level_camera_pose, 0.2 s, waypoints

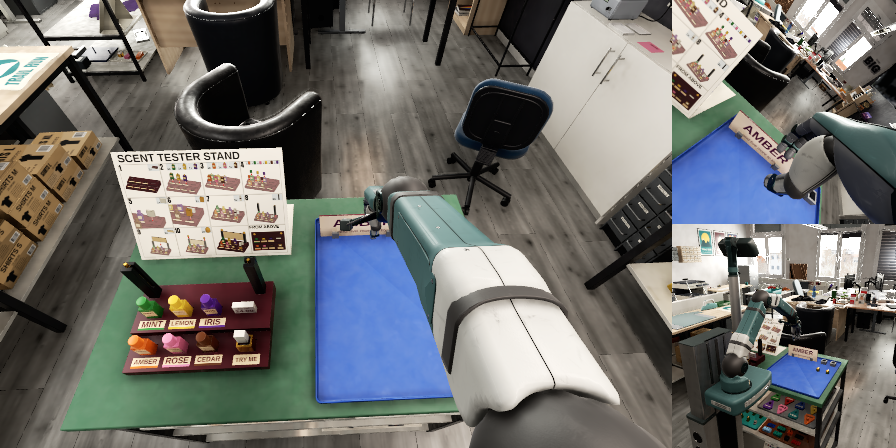R 81 558 423, 0 100 0, -5 0 100, 36, tips 15 22 124, 21 73 125, 4 73 125. Base. Head 87 53. Camera 776, 0 80 61, 100 0 0
R520640356500600500495500600036t500500500i500500500m500500500 B500500500 E500500

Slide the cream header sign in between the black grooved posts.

R520642359500600500495500600024t500505500i500490500m500495500
